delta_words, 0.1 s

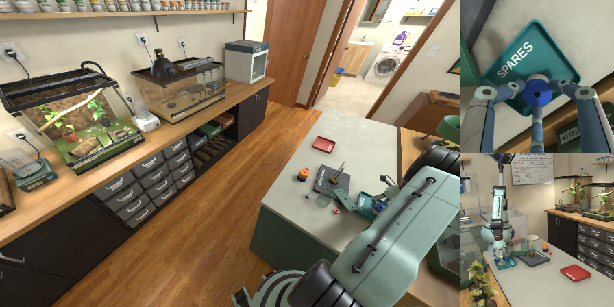R 728 696 355, -1 100 0, 93 1 -38, 44, tips 0 -31 146, 26 15 146, -26 15 146. Base. Camera 739, 0 69 73, 100 0 0

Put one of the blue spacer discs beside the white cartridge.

R down 3 tipaway 0 close 15t500509497i486492495m513492495 B500500500
